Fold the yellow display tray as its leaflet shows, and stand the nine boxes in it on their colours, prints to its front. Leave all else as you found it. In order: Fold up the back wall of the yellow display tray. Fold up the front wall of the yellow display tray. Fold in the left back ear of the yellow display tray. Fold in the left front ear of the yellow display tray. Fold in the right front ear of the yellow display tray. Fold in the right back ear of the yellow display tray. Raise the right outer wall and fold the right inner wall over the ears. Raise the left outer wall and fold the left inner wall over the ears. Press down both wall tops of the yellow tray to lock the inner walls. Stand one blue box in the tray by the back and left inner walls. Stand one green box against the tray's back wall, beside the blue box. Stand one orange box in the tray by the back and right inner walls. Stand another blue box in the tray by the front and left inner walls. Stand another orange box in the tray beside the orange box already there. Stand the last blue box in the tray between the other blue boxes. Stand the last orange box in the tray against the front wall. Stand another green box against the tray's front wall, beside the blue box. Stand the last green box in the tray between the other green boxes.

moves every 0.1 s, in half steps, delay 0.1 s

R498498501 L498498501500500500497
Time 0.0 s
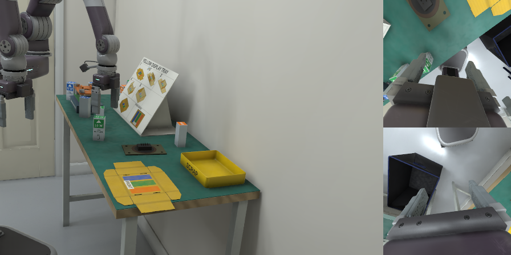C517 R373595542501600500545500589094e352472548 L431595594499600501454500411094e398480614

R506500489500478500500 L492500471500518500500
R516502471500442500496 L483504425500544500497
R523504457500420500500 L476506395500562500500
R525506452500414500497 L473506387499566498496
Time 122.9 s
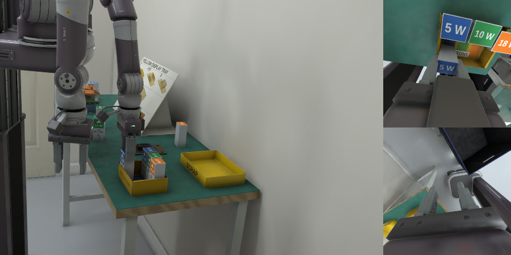C517 R434599472500600500400500495047e429473479 L459615538502600501540500408041e442493560

hold
hold
hold
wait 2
R510492518502516504503 L498484501
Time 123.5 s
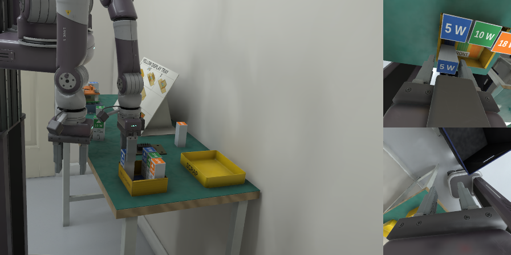C517 R434599472500600500400500495047e429473479 L459615538501600501540500408056e442493560

R534482542506544508500 L498460501
R549476557507560512503 L498448505500502500500
R539480550506550513500 L499458518502508504500
R525486537505536511500 L498472529504516505500
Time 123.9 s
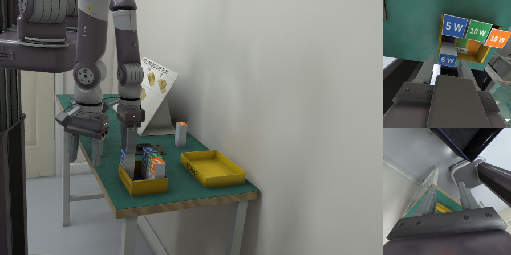C517 R442596480494600505404493527051e440470481 L459607538501600501539500408056e441486561

R517488530504530509500 L495480535504520505500
R516490528501528508500 L495480535504520505500
R516490528500528509500 L495480535505520507500
R519488533500530509503 L496480541505522507503
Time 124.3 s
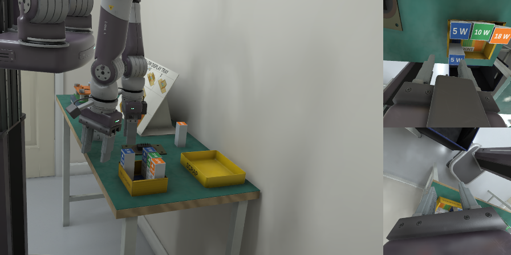C517 R447593486488599508413486548051e452467481 L459602545498600504525504403056e443481564

R529480553493548509500 L494474570506540515500
R542472576487570510503 L493466605510560522500
R542468591480580509500 L492462623502568521500
R534466594477582508500 L493462625493570514500
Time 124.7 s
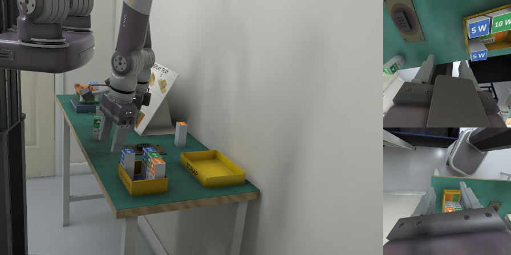C517 R454589499484598507442484580056e462463493 L458596562488599510489509401059e447475571

R527464593478584505500 L492462623487572510500
R516466593477584503505 L493462619487572510503
R510466594477584501500 L494462616486572508500
R505466598477584497500 L495462618485572506500
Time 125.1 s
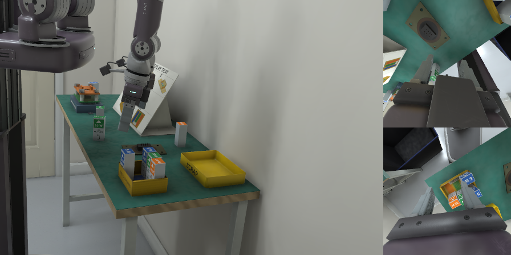C517 R459582521482598501501500600061e465457518 L457588588484599507440496420062e452464589

R503466601482584488500 L495462620485572505500
R500468600489582479500 L494462622484572503500
R495472583496562476500 L496464622484572494500
R491478560503538477503 L498464616487570484500
